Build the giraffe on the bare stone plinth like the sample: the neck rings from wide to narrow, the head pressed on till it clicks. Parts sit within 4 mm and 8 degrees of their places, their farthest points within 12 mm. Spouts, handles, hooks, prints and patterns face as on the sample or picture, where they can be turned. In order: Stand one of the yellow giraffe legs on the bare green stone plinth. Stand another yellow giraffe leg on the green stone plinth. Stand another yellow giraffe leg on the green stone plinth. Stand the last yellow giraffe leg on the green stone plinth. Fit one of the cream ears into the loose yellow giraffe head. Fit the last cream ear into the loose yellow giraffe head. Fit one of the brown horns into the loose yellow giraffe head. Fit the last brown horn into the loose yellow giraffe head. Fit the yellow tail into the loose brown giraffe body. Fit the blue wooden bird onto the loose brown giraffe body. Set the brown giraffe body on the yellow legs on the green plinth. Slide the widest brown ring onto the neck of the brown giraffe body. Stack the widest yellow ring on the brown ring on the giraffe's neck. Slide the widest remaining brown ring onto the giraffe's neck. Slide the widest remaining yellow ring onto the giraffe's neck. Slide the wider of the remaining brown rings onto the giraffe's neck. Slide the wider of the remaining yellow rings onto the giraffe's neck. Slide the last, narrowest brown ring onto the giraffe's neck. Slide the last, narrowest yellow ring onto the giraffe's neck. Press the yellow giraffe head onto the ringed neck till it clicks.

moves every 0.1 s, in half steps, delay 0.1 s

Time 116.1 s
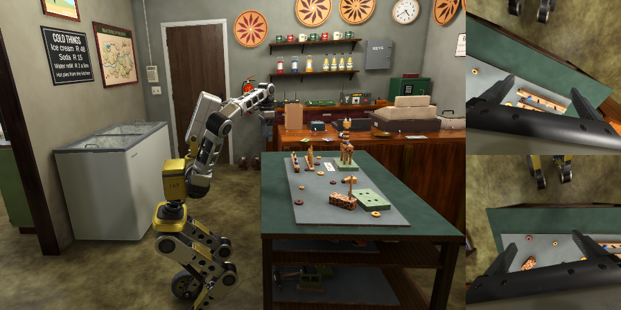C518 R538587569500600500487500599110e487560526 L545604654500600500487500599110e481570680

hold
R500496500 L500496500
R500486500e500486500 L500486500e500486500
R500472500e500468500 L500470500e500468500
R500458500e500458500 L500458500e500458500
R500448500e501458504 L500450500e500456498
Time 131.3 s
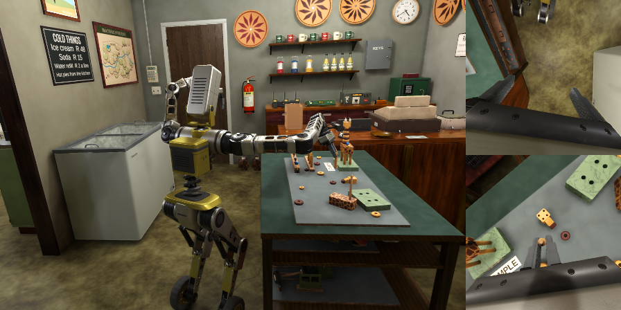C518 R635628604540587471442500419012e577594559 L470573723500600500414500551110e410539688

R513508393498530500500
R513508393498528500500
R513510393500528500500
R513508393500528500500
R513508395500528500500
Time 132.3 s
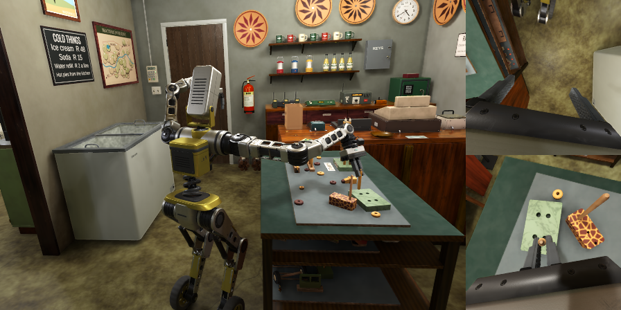C518 R642632546520587455408500460012e568600541 L470573723500600500414500551110e410540688

R506504446498514500500
R505502468498508500500
R504500486500504500500
R501500494500502500500
hold
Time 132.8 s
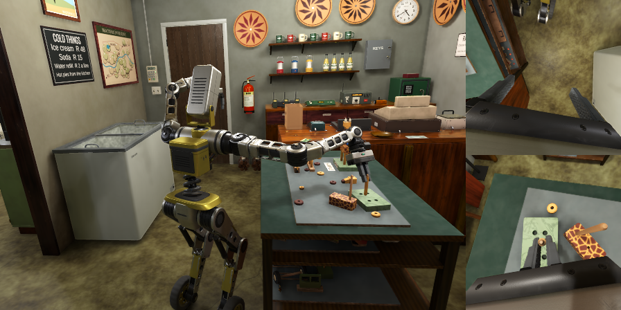C518 R643633538516587453406500467012e568600541 L470573723500600500414500551110e410539688

hold
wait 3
R504504488
R507508477
R510512473
R510516475
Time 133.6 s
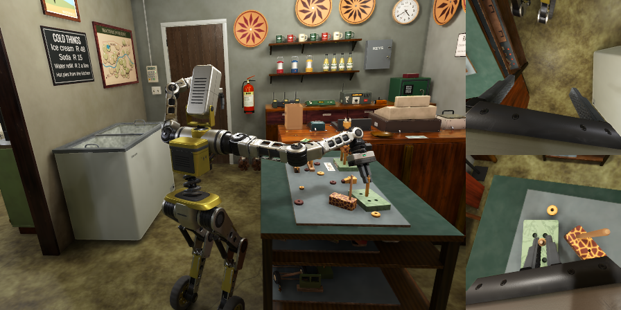C518 R644634534516587453406500467012e567600540 L470573723500600500414500551110e410539688

R506516485
R503514494
R500514500
R500516500
R500518500
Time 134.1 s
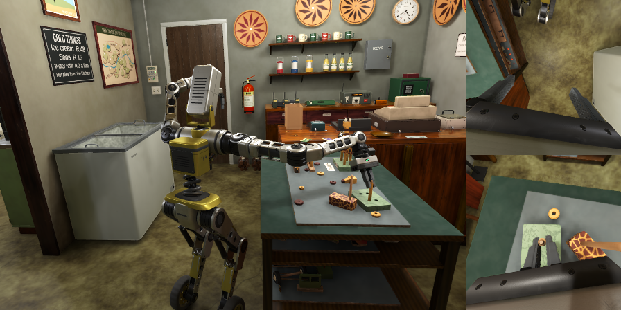C518 R645638532516586452406500467012e567600540 L470573723500600500414500551110e410539688

R502522500
R503524496
R503522494502502500500
R503516494
hold
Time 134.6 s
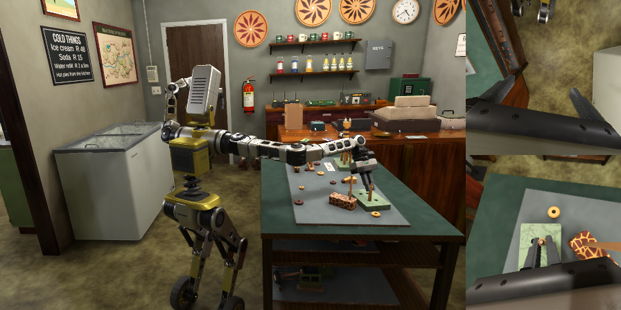C518 R645641531516586452405500468012e567600540 L469573723500600500414500551110e410539688

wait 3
R503518494
R503520492
R503520492502500500500
hold
R503514496
R502506498
R502502500500500500500
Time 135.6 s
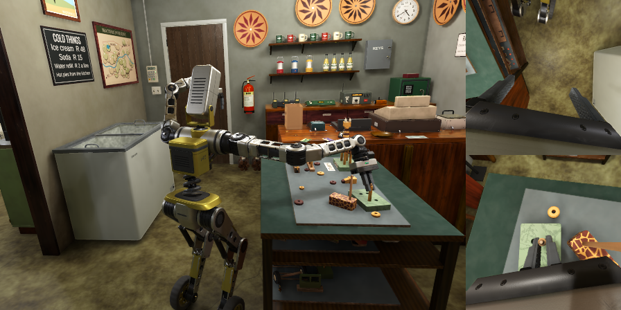C518 R645641531516587453405500468012e567600540 L470574723500600500414500551110e410539688

R502500500
hold
R500498500500500500514
hold
hold
